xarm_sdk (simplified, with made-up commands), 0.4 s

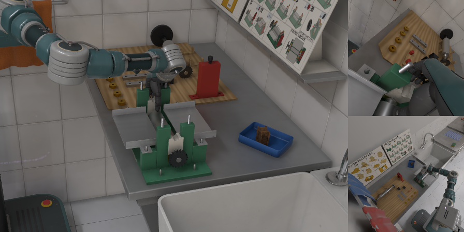R 457 -326 951, 0 1 -100, 4 100 1, 64, tips 15 7 124, 21 86 125, 4 86 125, -13 86 122, -27 87 109. Base. Camera -32 -1655 1739, 34 79 -51, 93 -36 6
arm.set_servo_cartesian([457.3, -326.2, 951.1, 179.7, -0.2, 177.5])
arm.set_gripper_position(564)
arm.move_thumb(14.7, 7.3, 124.0)
arm.move_index(20.7, 85.8, 125.3)
arm.move_middle(3.8, 86.1, 125.0)
arm.move_ring(-12.6, 86.3, 121.5)
arm.move_little(-27.3, 87.3, 109.4)
base.move(0.0, 0.0, 0.0)

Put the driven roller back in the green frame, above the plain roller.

arm.set_servo_cartesian([456.5, -326.2, 962.3, 179.7, -0.2, 177.5])
arm.set_gripper_position(566)
arm.move_thumb(14.7, 7.2, 124.0)
arm.move_index(20.6, 86.0, 125.3)
arm.move_middle(3.9, 86.3, 125.0)
arm.move_ring(-12.5, 86.3, 121.4)
arm.move_little(-27.7, 88.6, 108.8)
base.move(0.0, 0.1, 0.0)
